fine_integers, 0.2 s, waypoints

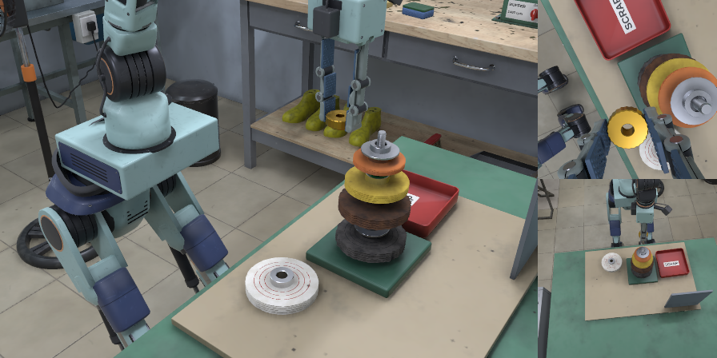R 498 17 245, 1 1 -100, 99 -17 0, 40. Base. Camera 922 -691 630, -53 67 -53, 78 62 0
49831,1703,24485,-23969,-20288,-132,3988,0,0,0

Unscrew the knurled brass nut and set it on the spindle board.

48227,2098,20840,-27415,-15258,-110,3102,46,56,-4
